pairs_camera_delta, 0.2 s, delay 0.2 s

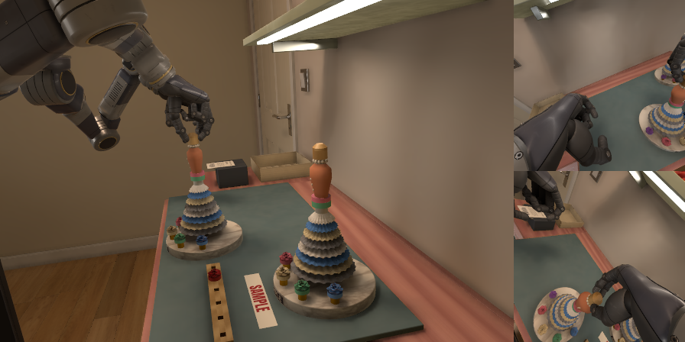R -145 -80 811, 7 96 27, 81 -21 55, 17, tips 14 30 124, 24 62 126, 7 62 125, -10 42 56, -22 41 51. L -199 -123 1023, 13 99 -7, -98 12 -16, 22, tips 17 -21 107, 17 -72 108, 6 -44 74, -10 -40 66, -21 -39 60. Base. Camera 1245, -7 -96 -27

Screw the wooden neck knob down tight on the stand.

R: position x=+0 y=-2 z=+2 rotation rx=+3.6 ry=+48.4 rz=+13.6 grip=-15 thumb thumb_x=+3 thumb_y=+14 thumb_z=-4 index index_x=-2 index_y=-9 index_z=-3 middle middle_x=-1 middle_y=-5 middle_z=-2 ring ring_x=+0 ring_y=+0 ring_z=+0 little little_x=+0 little_y=+0 little_z=+0 | L: position x=-1 y=+0 z=+1 grip=+1 thumb thumb_x=+0 thumb_y=+0 thumb_z=+0 index index_x=+0 index_y=+0 index_z=+0 middle middle_x=+0 middle_y=+0 middle_z=+0 ring ring_x=+0 ring_y=+0 ring_z=+0 little little_x=+0 little_y=+0 little_z=+0 | base forward=+0 left=+0 turn_left=+0.0
